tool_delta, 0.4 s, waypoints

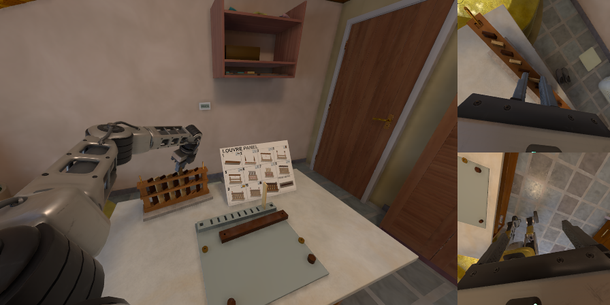R 347 172 -13, 0 100 0, 78 0 -63, 110. L -233 374 632, -42 87 24, 49 0 87, 24. Base. Head 39 25. Camera 584, 0 42 91, 100 0 0

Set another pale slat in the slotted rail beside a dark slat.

R500500500 L491499518499500500493 B500500500
